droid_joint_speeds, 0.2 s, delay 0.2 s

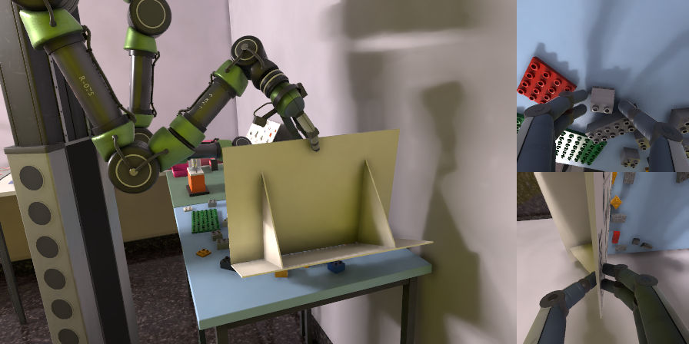R joints -26 11 122 -40 -100 -99, 558 -63 336, 44 22 -87, -45 89 0, 0, tips 0 -11 144, 12 6 146, -12 3 144. L joints 32 -18 103 39 -88 96, 316 285 22, -12 -6 -99, 60 -80 -2, 44, tips 0 31 146, 12 -30 146, -12 -30 147. Torso joints 740. Base. Camera 569 -863 492, -16 95 -26, 99 15 -6

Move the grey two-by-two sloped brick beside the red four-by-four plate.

[0.00, 0.00, 0.00, 0.00, 0.00, 0.00, 1.00, 0.000, 0.000, 0.000, 0.000, 0.000, 0.000, 0.000, 0.000, 0.000, -0.02, -0.01, 0.19, 0.05, -0.28, -0.31, 0.34, 0.000, 0.000, 0.000, 0.000, 0.000, 0.000, 0.000, 0.000, 0.000, 0.000, 0.000, 0.000, 0.00]
